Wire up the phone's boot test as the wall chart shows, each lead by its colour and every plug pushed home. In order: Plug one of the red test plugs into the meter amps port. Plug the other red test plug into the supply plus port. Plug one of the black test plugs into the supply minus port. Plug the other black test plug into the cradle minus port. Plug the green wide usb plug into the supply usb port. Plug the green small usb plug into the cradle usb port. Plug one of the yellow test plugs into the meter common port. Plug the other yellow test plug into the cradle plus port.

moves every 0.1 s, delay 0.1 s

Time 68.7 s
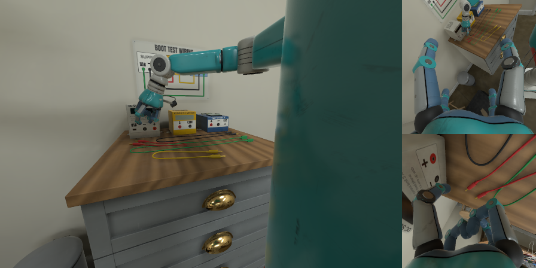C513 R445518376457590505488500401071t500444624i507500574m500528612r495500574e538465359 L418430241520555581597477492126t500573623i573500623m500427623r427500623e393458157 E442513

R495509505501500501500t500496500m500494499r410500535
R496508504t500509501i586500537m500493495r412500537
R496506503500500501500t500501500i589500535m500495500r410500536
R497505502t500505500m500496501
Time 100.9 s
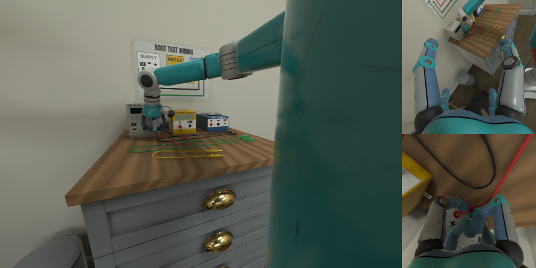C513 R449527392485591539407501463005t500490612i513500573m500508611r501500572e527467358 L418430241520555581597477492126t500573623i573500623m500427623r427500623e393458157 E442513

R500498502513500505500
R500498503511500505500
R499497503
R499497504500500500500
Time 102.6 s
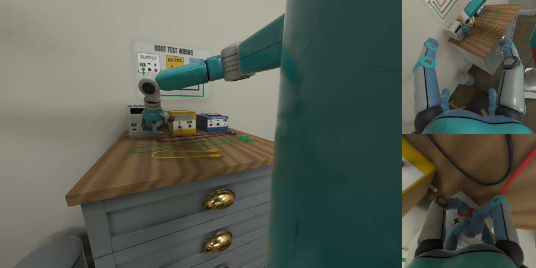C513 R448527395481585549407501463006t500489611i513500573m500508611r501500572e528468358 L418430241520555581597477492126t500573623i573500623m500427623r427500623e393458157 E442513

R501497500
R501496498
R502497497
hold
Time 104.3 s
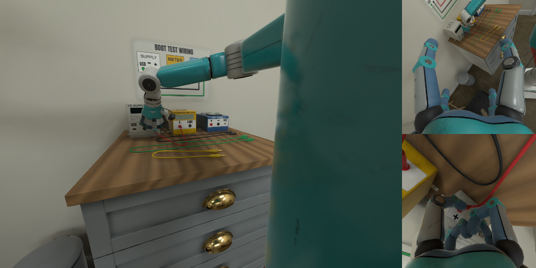C513 R450523391481585549407501463017t500485611i508500574m500515611r496500574e532465358 L418430241520555581597477492126t500573623i573500623m500427623r427500623e393458157 E442513

R509477484495501498500i582500539
R519480488494507498500i588500535
R535488499496517499500i586500537e520489500
R547495509498524500500i583500538e525491500
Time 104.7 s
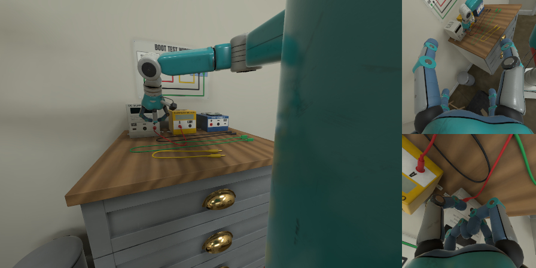C513 R456515386486588545404500471016t500485611i508500574m500515611r496500574e537461358 L418430241520555581597477492126t500573623i573500623m500427623r427500623e394458157 E442513

R551498514499526500500i581500540e526495500
R552500515499527500500i586500536e526495499
R551501515499528500500i583500538
R552501516500528500500i582500539
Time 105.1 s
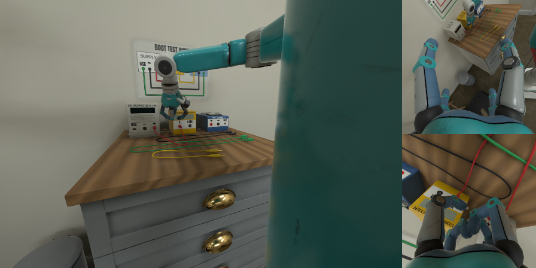C513 R478515393504589546400500510017t500485611i508500574m500515611r496500574e548458358 L418430241520555581597477492126t500573623i573500623m500427623r427500623e393458157 E442513

R552500516500528500500i588500535
R552500515500528500500i586500537
R552500515499528500500i583500538
R552500516499527500500i581500540
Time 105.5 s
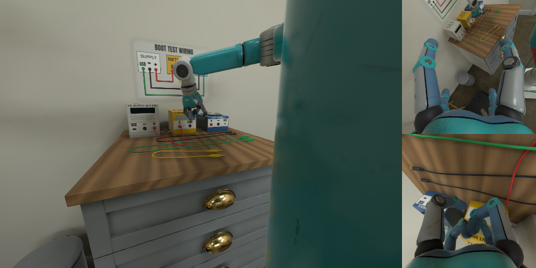C513 R501516399523589540413500550016t500485611i508500574m500515611r496500574e558458356 L418430241520555581597477492126t500573623i573500623m500427623r427500623e393458157 E442513

R552500516500527500500i586500536
R552501515500528500500i583500538
R552502515500528500500i582500539
R547505514500524500500i588500535
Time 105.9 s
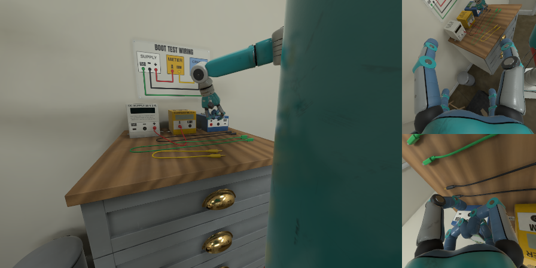C513 R526517407538589524446500584016t500485611i508500574m500515611r496500574e566457354 L418430241520555581597477492126t500573623i573500623m500427623r427500623e393458157 E442513

R539510511500520500500i586500537
R529513508500515500500i583500538
R518512506500510500500i581500540
R510508503500506500500i586500536
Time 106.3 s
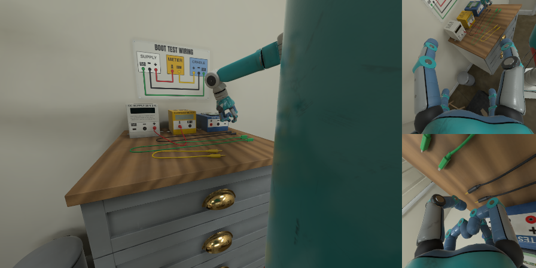C513 R539522411542589515466500594017t500485611i508500574m500515611r496500574e568459354 L418430241520555581597477492126t500573623i573500623m500427623r427500623e393458157 E442513

R504503501i583500538
Ri582500539
Ri588500535
Ri586500537
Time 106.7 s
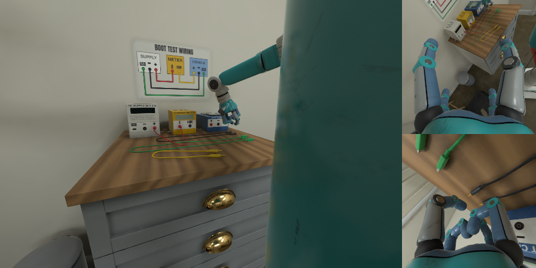C513 R540524411543589513469500595016t500485611i508500574m500515611r496500574e568459354 L418430241520555581597477492126t500573623i573500623m500427623r427500623e393458157 E442513

R500501499i583500539r414500539
R499507498501498500500r413500538
R497514497501497500500i581500540
R496518497500497500500i587500536
R496520496500497500500i584500538
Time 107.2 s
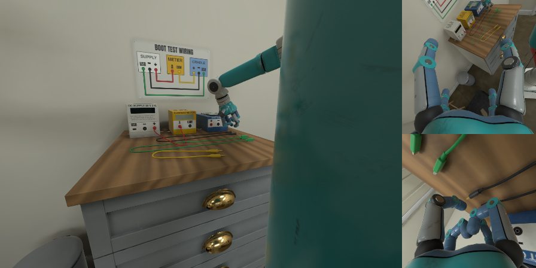C513 R539528410542589516466500594016t500485611i508500574m500515611r496500574e567460355 L418430241520555581597477492126t500573623i573500623m500427623r427500623e393458157 E442513

R499518495i583500539
R501514495500499500500i587500535
R501509496i587500536r410500535
R501504497i584500539r415500539
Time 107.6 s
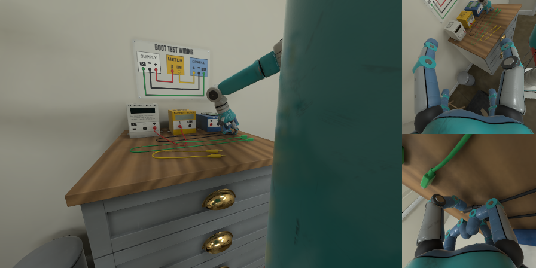C513 R539536409542589516464500593017t500485611i506500574m500515611r495500574e567462355 L418430241520555581597477492126t500573623i573500623m500427623r427500623e393458157 E442513

R501501498i588500535
Ri591500534r410500534
Rt500499500i590500535m500497499r410500535
Rt500501498i586500537m500493496r414500538
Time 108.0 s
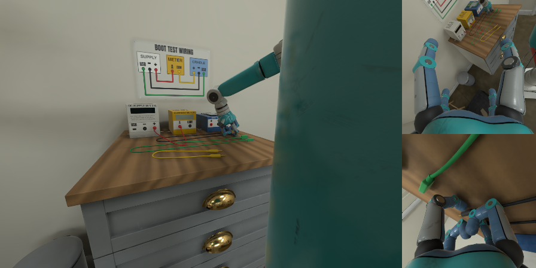C513 R539537408542589516464500593016t500486610i506500574m500515611r494500574e567462355 L418430241520555581597477492126t500573623i573500623m500427623r427500623e393458157 E442513

Rt500504497i581500541m500490495r419500542
Ri576500544m500493496r424500544
Rt500498502i583500540m500505503r417500540
Rt500500501i590500534m500500501r410500535
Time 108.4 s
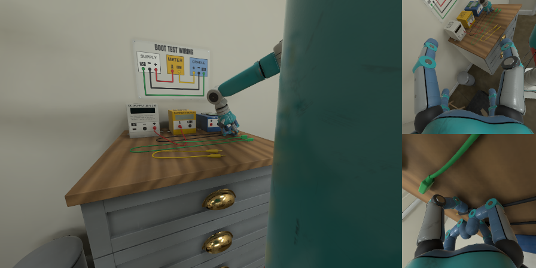C513 R539537408542589516464500593007t500488609i506500574m500509608r494500574e567462355 L418430241520555581597477492126t500573623i573500623m500427623r427500623e393458157 E442513

R500499501t500506496i586500537m500490494r414500538
R500499502t500513490i582500541m500480484r418500541
R500499502t500513490i577500544m500481483r423500544
Rt500510494i573500546m500485489r427500546
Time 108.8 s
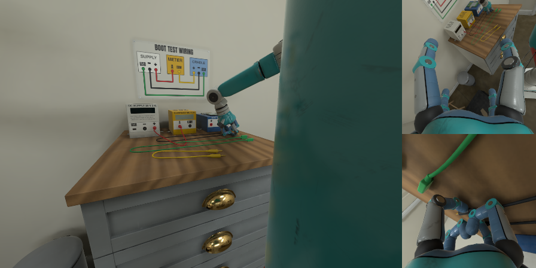C513 R539537409542589516464500593007t500488609i506500574m500508608r494500574e567462355 L418430241520555581597477492126t500573623i573500623m500427623r427500623e393458157 E442513

R500499501t500511493i572500546r428500547
Ri571500547m500484488r429500547
Rt500513490i570500547m500482485r430500547
Rt500514488m500480482
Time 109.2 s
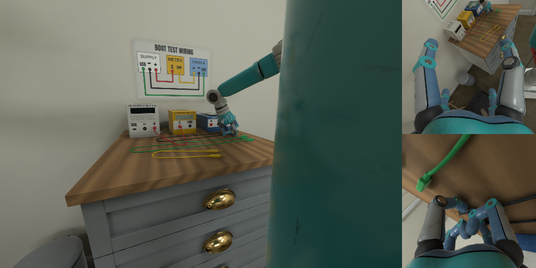C513 R539537409542589516464500593006t500488610i506500574m500508609r494500574e566462355 L418430241520555581597477492126t500573623i573500623m500427623r427500623e393458157 E442513

R501497500t500516487m500479480r430500548
R501493500
R499485499500499500500m500478479
R495476497500498500500t500516486
R485474493500494500500
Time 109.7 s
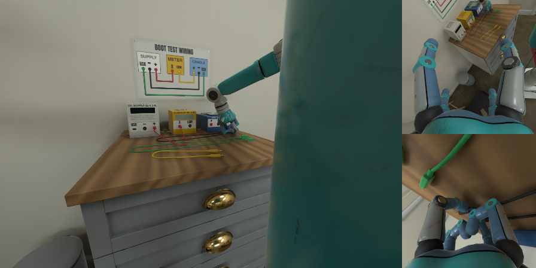C513 R537531409542589517463500593006t500489611i506500574m500508610r494500574e567461355 L418430241520555581597477492126t500573623i573500623m500427623r427500623e393458157 E442513

R469479487500487500500e495493500
R456484483500482500500e488493502
R449487480500479499500e484498504
R446490479500478499500e481501505
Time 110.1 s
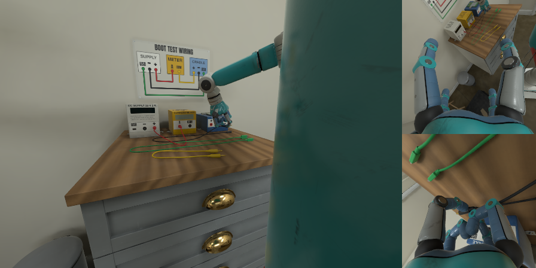C513 R520523402537589527441500581006t500489611i506500574m500508610r494500574e563458355 L418430241520555581597477492126t500573623i573500623m500427623r427500623e393458157 E442513

R446492479500478500500
R446492479500477500500
R446495479500477500500
R445497479500478500500
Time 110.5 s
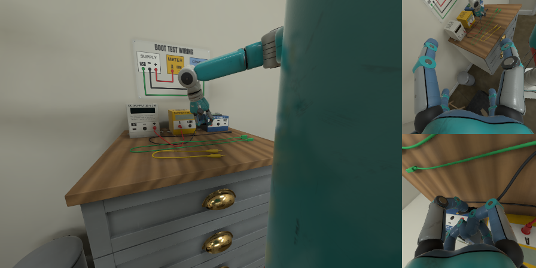C513 R499521394528589537420500559006t500489611i506500574m500508610r494500574e552460358 L418430241520555581597477492126t500573623i573500623m500427623r427500623e393458157 E442513

R446499479500478500500
R446500478500477500500
R446500479501477500500e465502499
R446501479500477500500
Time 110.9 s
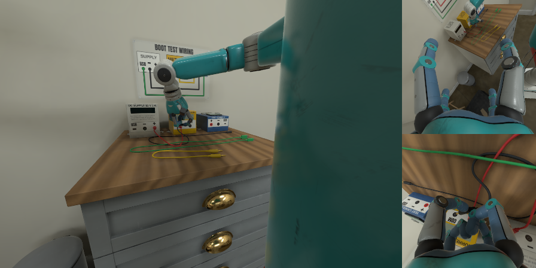C513 R475521385514589544404501529005t500490612i506500574m500508611r494500574e537462358 L418430241520555581597477492126t500573623i573500623m500427623r427500623e393458157 E442513

R447500479500478501500
R448502481500477501500
R452504488500476500500
R461507498501477500500
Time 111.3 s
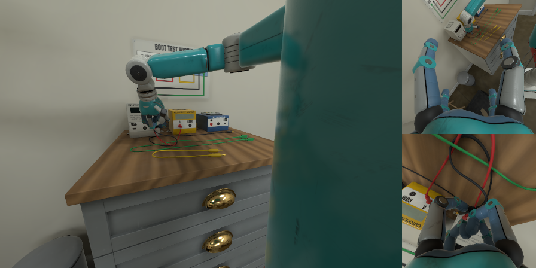C513 R452522377498589546400500495006t500489611i506500574m500508610r494500574e523464356 L418429241520555581597477492126t500573623i573500623m500427623r427500623e393458157 E442513

R476509510501480500500
R489509515500484500500
R495506513500489501500
R498502508500494501500
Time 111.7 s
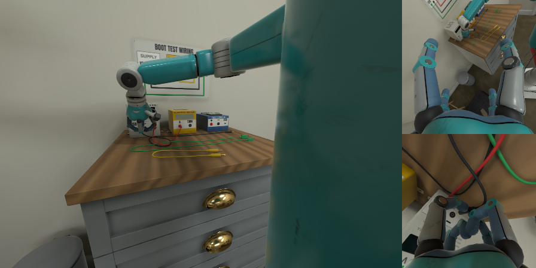C513 R442526381486589544405501468006t500489612i506500574m500508610r494500574e521467356 L418429241520555581597477492126t500573623i573500623m500427623r427500623e393458157 E442513

R500500504
hold
hold
hold
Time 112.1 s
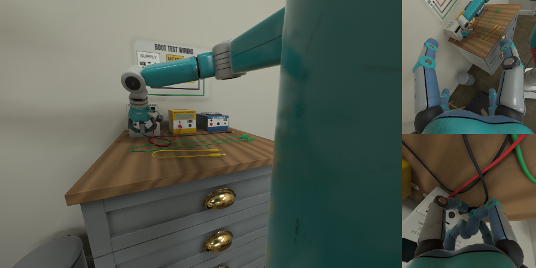C513 R441527383484589543406500465006t500489612i506500574m500508611r494500574e521468356 L418429241520555581597477492126t500573623i573500623m500427623r427500623e393458157 E442513

hold
hold
R501497500
R501496502499499500500
R501496503
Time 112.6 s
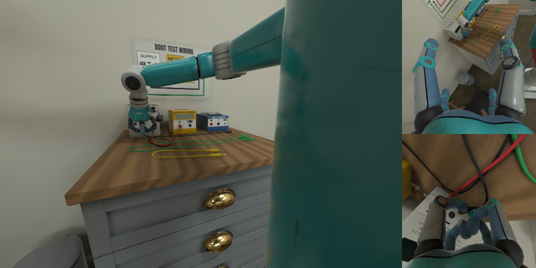C513 R441527383484589543407500464006t500489612i506500574m500508610r494500574e521467356 L418429241520555581597477492126t500573623i573500623m500427623r427500623e393458157 E442513

R502496504498500499500
R501496504
R500497503
R500498503
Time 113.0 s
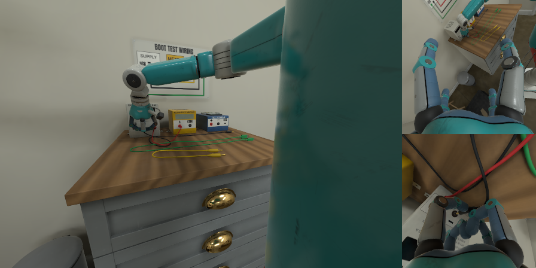C513 R441526385484590541407500464005t500489612i506500574m500508611r494500574e521467356 L418429241520555581597477492126t500573623i573500623m500427623r427500623e393458157 E442513

R499499503
R498500503
R498500503
R499500503
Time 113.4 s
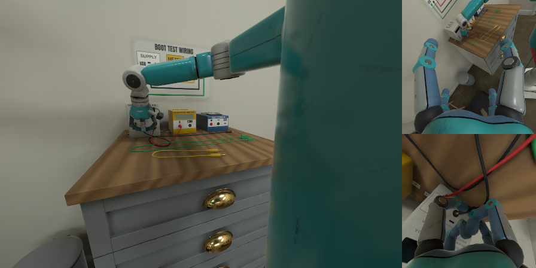C513 R440526386484590541407500464006t500489612i506500574m500508610r494500574e520468356 L418429241520555581597477492126t500573623i573500623m500427623r427500623e393458157 E442513

R499500503
R499499503
R498498504
R499498504
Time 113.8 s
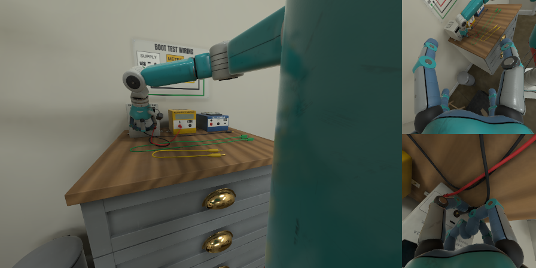C513 R439527388484590541407500464006t500489612i506500574m500508611r494500574e519468356 L418429241520555581597477492126t500573623i573500623m500427623r427500623e393458157 E442513

R500498505
R500498504
hold
hold
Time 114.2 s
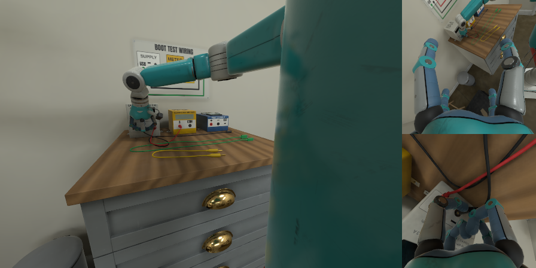C513 R439527389484590541407500464005t500489611i506500574m500508611r494500574e518469356 L418429241520555581597477492126t500573623i573500623m500427623r427500623e393458157 E442513

Rr455500552
R501498503r496500535
Rt500516485r510500501
Rr509500497
Ri566500548r510500496
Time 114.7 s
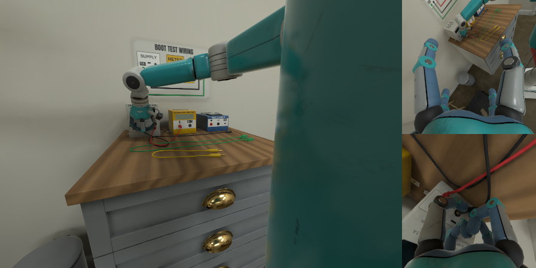C513 R439526389484590541407500464006t500488611i510500574m500508610r498500573e518469356 L418429241520555581597477492126t500573623i573500623m500427623r427500623e393458157 E442513

Rr510500496
hold
hold
hold
R501498503504500502500
